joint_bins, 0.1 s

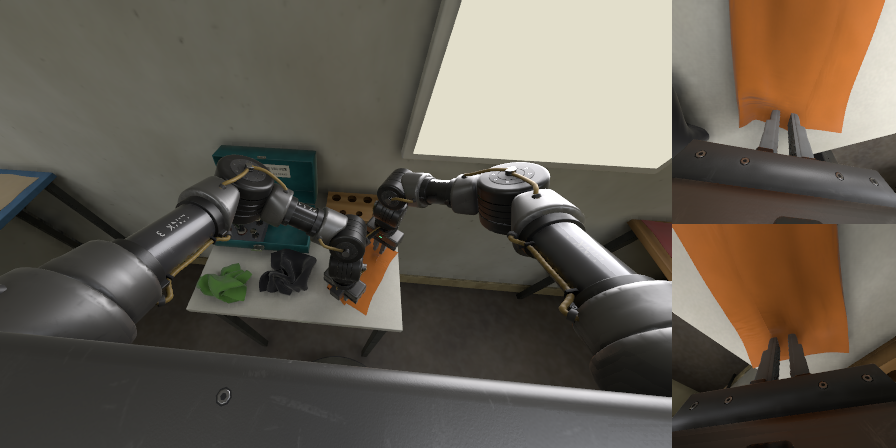R joints 73 6 -113 64 -60 -5 3, 540 -104 14, 0 0 -100, 55 84 0, 13. L joints 71 -4 -118 91 -64 -20 151, 372 5 15, 0 0 -100, -55 -84 0, 13. Torso joints 876. Base. Head 5 55. Camera 122 6 741, 57 5 -82, 9 -100 0

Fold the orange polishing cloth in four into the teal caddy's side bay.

128 129 128 130 128 127 128 31 128 127 128 128 127 128 129 31 128 128 128 128 128 128
